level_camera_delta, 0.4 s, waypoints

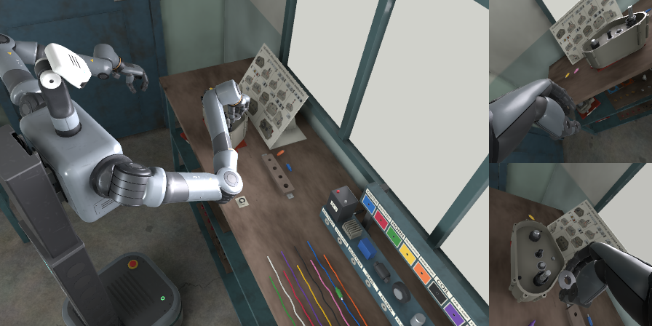R 20 1092 1224, 0 100 0, 44 0 90, 34, tips 16 18 123, 26 69 125, 6 67 125, -14 42 56. L -401 1131 1412, 1 100 0, -82 1 -57, 22, tips 17 -27 124, 25 -66 124, 6 -66 125, -13 -40 66. Base. Camera 1303, 4 75 66, 100 -5 0

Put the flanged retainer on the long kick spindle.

R477490525501502500485t501511498i499492498m500496499r500500500 L500500500500500500501t501501499i500500500m500500500r500500499 B500500500
